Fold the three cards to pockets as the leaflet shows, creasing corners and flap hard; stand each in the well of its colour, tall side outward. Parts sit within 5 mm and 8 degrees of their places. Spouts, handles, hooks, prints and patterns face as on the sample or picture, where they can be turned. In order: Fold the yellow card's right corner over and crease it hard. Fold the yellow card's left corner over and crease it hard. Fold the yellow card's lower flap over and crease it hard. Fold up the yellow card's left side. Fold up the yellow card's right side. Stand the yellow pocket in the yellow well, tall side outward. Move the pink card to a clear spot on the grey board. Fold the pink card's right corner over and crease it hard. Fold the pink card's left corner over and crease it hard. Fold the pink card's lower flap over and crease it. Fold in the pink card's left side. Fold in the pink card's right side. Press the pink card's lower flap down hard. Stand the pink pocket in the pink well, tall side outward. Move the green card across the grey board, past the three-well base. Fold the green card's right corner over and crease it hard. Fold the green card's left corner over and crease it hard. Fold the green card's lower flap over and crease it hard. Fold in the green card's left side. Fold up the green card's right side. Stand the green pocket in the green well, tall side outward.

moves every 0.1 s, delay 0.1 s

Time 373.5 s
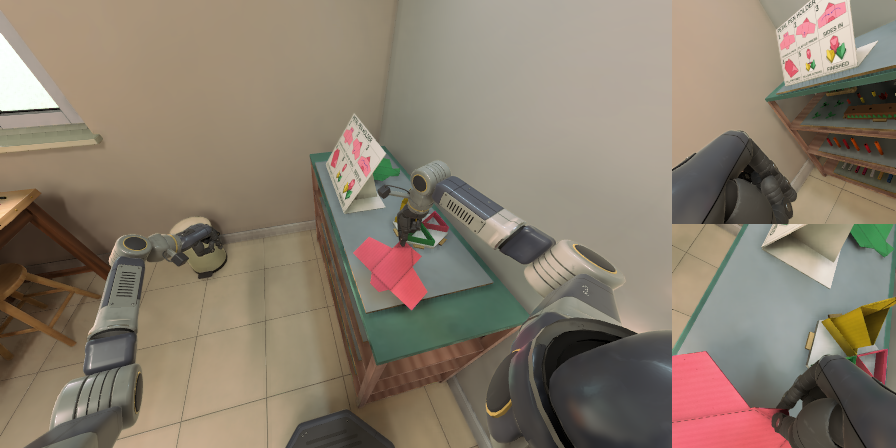C544 R553635368499590457503543590000t516547623i516558624m506545563r490543556l478542551e601584304 L404645373521594527466533412000t521456580i517452624m506457575r490460566l478461559e409614265

R500536501518500499500t503514494e506527475
R499534500518500500500e503528474
R499529500517500500500
R500523499514500500500
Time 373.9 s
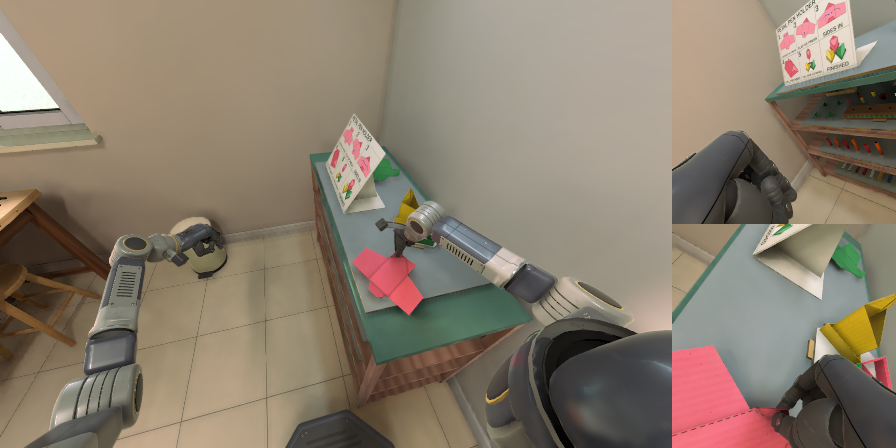C544 R553652371499599483503517599000t516547623i516558624m506545563r490543556l478542551e604596292 L404645373521594527466533412000t521456580i517452624m506457575r490460566l478461559e409614265

R500516499510500499500
R500510498506500499500t501510496i501491497
R500505499t500503499i500497499
R500501499501500500500t500499500i500501500
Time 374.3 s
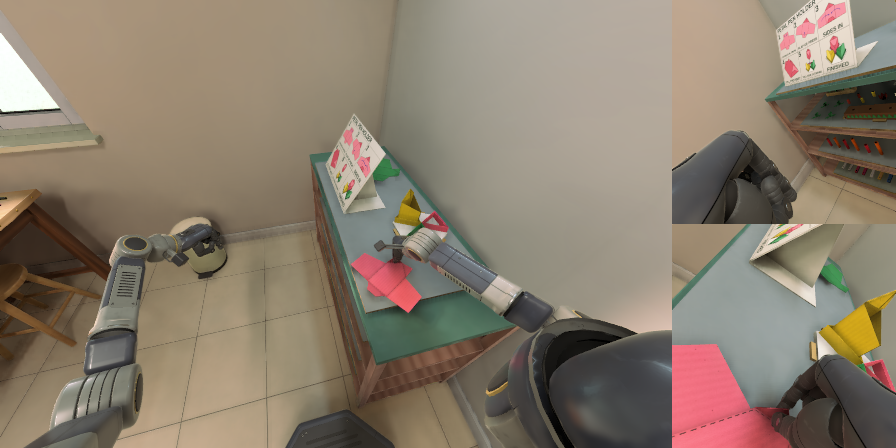C544 R552660371500600499503501600000t516547623i516558624m506545563r490543556l478542551e603603285 L404645373521594527466533412000t521456580i517452624m506457575r490460566l478461559e409614265

Rt500498500i500502500
Rt500496500i500503500
Rt500495500i500503500
Rt500479501i500514500m500499505r500498504l500499504
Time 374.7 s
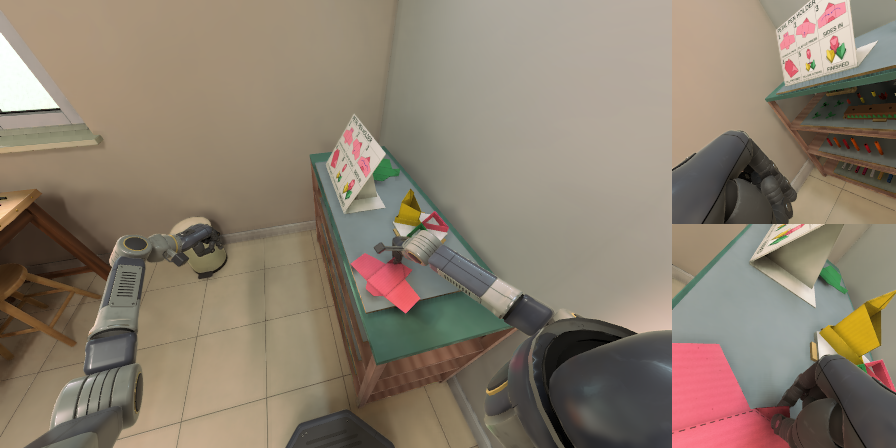C544 R552661371500600500503500600000t516545623i516562625m506545563r490543556l478542551e603604284 L404645373521594527466533412000t521456580i517452624m506457575r490460566l478461559e409614265

Rt499480501m500498507l500499503
Ri499509501m500500506r500498507l501498506
Rt499493500i499501500m500500506r500500504l500500503
Ri500497500m500500505r500500503l500500503
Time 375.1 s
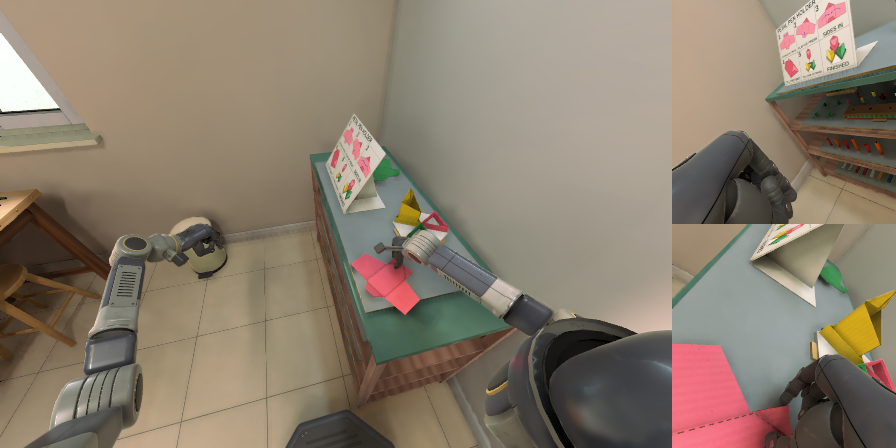C544 R552661371500600500503500600019t515525624i516575625m506544569r490541560l478540554e603604284 L404645373521594527466533412000t521456580i517452624m506457575r490460566l478461559e409614265

Ri500497500r500500502l500500502
Rr500500502
Rm500500501r500500502
Rr500500502l501500501
hold
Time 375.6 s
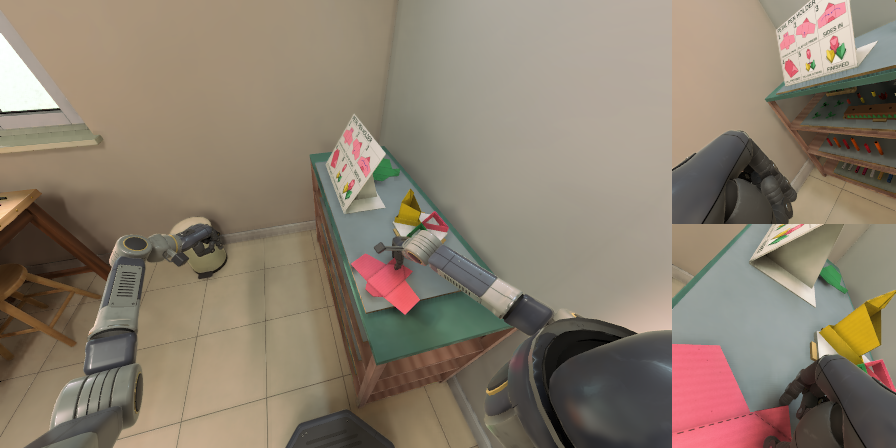C544 R552661371500600500503500600020t515523624i515572625m506544574r490541565l478540559e603604284 L404645373521594527466533412000t521456580i517452624m506457575r490460566l478461559e409614265

Rr500499501
R500498499l500499501 L503499499
R500490501 L516499496
R501481503500499500500 L531499493
R501480501501494500500e508487503 L542498492499500501500
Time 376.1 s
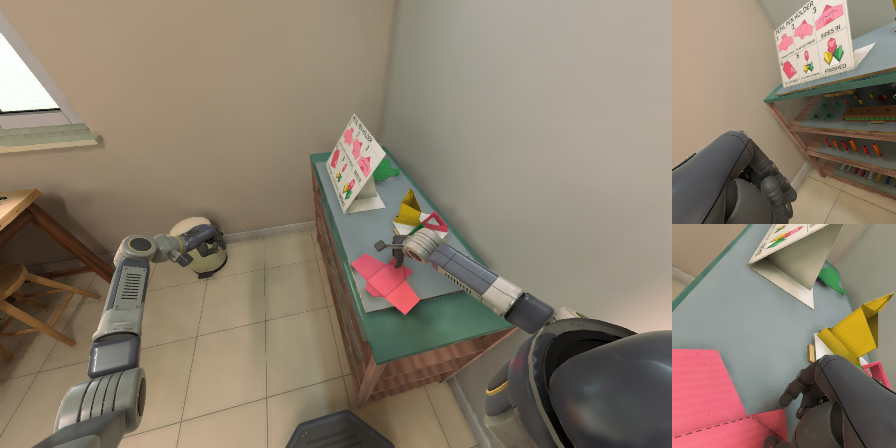C544 R552658372500600500503500600020t515523624i515572625m507544574r490540566l478539560e604603284 L409645372521594527466533412000t521456580i517452624m506457575r490460566l478461559e410615264

R501482499503489501500e512486497 L548498491
R502482498504487502500e513486494 L549499490
R502480497504487502500 L549499490499500501500
R502479497503486501500 L549499491
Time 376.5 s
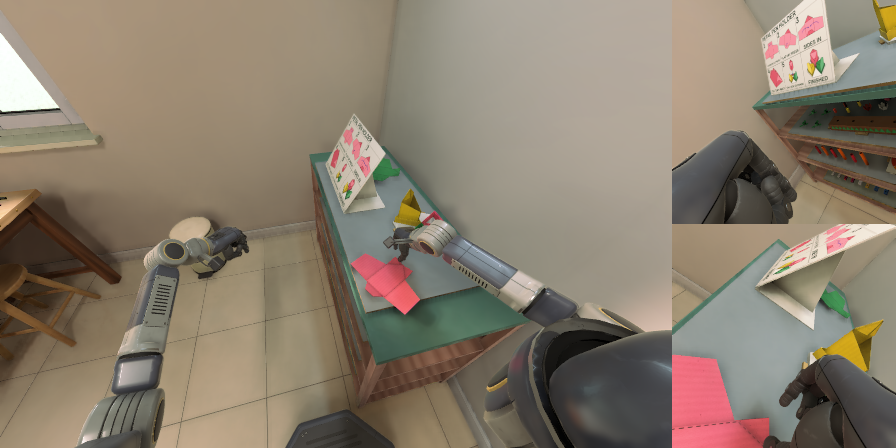C544 R553649372498600504486495599020t515523624i515572625m507544574r490540566l478539560e608597284 L430644368520594526466532411000t521456580i517452624m506457575r490460566l478461559e417622259

R504479497503486502500 L548499491
R505479496503487502500 L548500490499500500500
R506480495503487502500 L548500490
R508481494503486503500 L548500491
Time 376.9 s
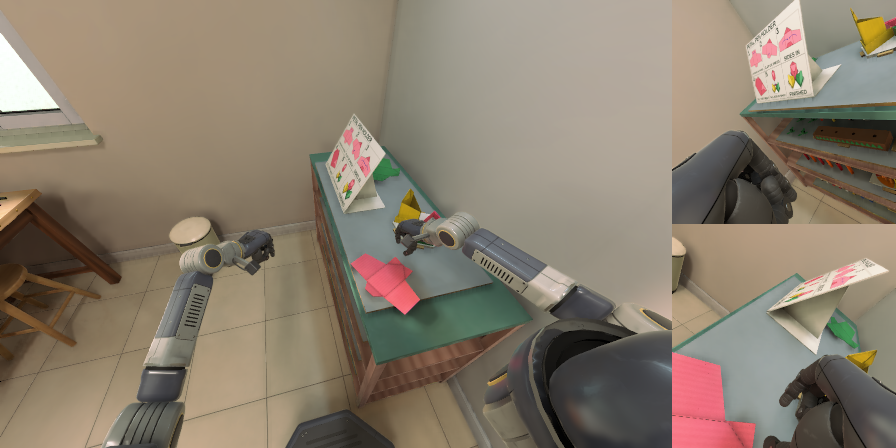C544 R554640371494599508466490594020t515523624i515572625m507544574r490540566l478539560e614590280 L452645365519595524466530411000t521456580i517452624m506457575r490460566l478461559e424627256

R510482493503487503500 L548500491499500501500
R512485491503487502500e507490488 L548500490
R514489490502486503500 L548501490
R516496490502486503500 L548501491500500500500
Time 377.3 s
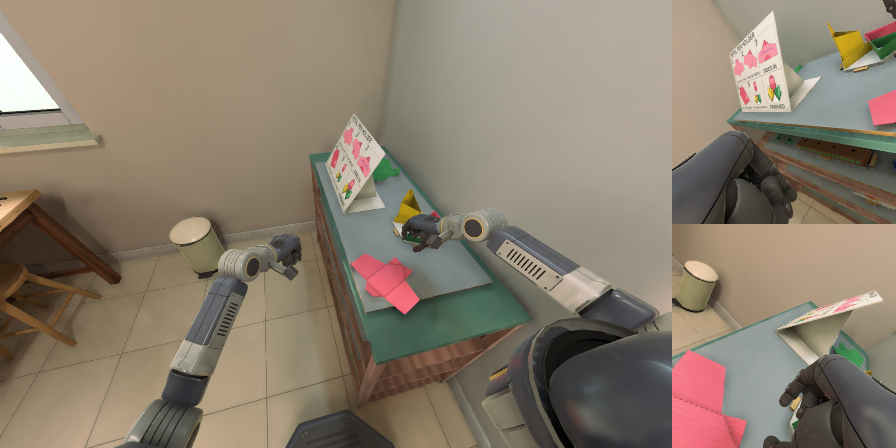C544 R559633368489599511448485584020t515523624i515572625m507544574r490540566l478539560e618584274 L474645361518596523465528411000t521456580i517452624m506457575r490460566l478461559e430629256

R516503489502486503500 L548501491499500500500
R514510490502486503500 L548501490499500501500
R511515492502486503500 L548502490e511496513
R509517494502487503500 L547503491
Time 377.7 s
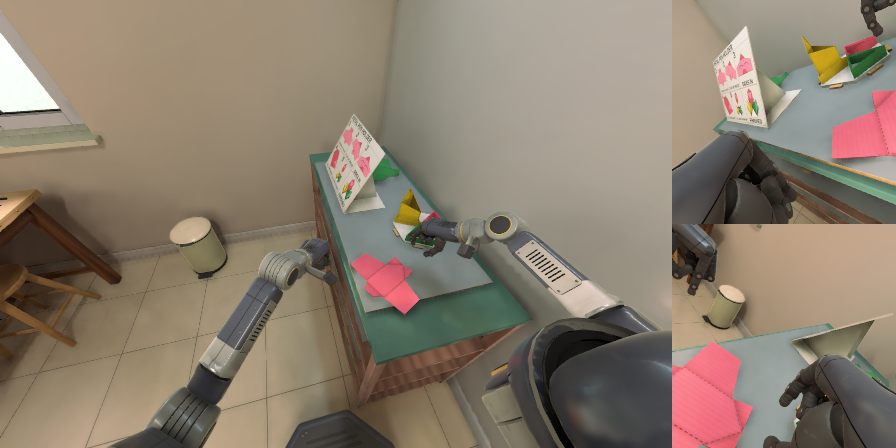C544 R566636364481598511433479571020t515523624i515572625m507544574r490540566l478539560e617590268 L496646357517596522465527410000t521456580i517452624m506457575r490460566l478461559e436628259

R506518495502487503500 L547503491499500500500
R504519496502486503500 L548503490
R504520497502486503500e492508514 L548505490
R503520498501486503500 L547507491500500500500
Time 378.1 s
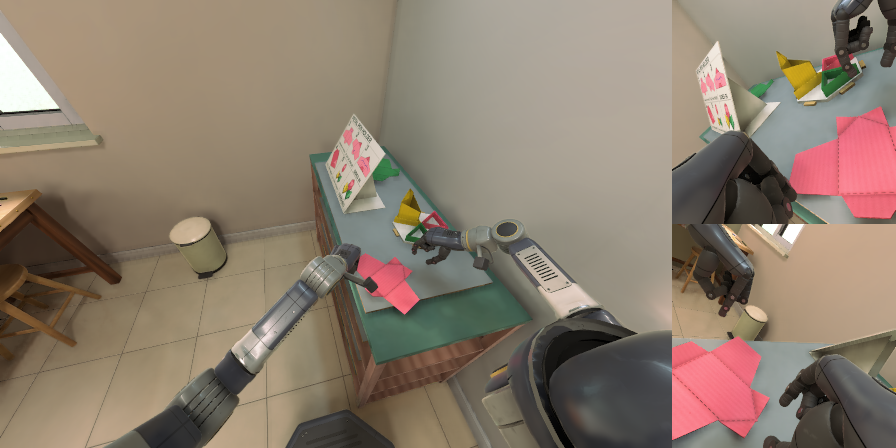C544 R569645363474596509421473555020t515523624i515572625m507544574r490540566l478539560e613598269 L517648354516596521465526410000t521456580i517452624m506457575r490460566l478461559e443626266

R502519498501487503500 L544509491499500501500
R500516499501487504500 L534512492
R500512499500487503500 L522513495
R500506499500492501500 L510508497
